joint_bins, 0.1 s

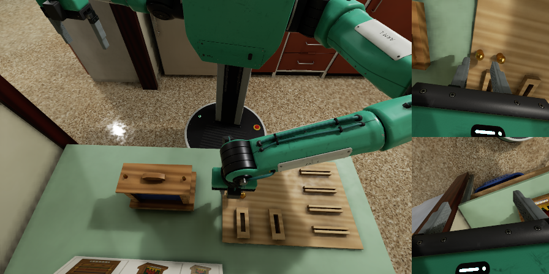R joints 143 83 -108 130 -62 111 -128, 345 -388 336, 0 0 -100, 0 100 0, 110. L joints 96 28 -109 98 93 -74 81, 581 98 71, 0 1 -100, -21 98 1, 36. Torso joints 550. Base. Camera 768 82 656, -51 -15 -85, -25 97 -2

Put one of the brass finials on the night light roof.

128 128 128 128 128 128 128 255 127 128 128 128 127 129 128 84 128 128 128 128
